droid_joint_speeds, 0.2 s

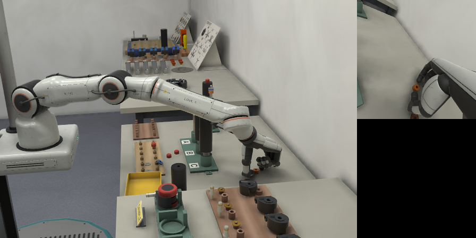R joints 25 73 33 -123 -67 124, 853 -231 -1, 3 2 -100, 85 52 3, 19, tips 24 38 155, 24 95 156, 9 62 106, -14 57 94, -30 56 84. Torso joints 397. Base. Camera 425 -1483 701, 11 93 -35, 99 -13 -3

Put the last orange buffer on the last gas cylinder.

[0.00, -0.01, 0.02, 0.00, 0.01, -0.01, 0.87, 0.000, 0.000, 0.000, 0.000, 0.000, 0.000, 0.000, 0.000, 0.000, 0.000, 0.000, 0.000, 0.000, 0.000, 0.000, 0.000, 0.000, 0.000, 0.00]
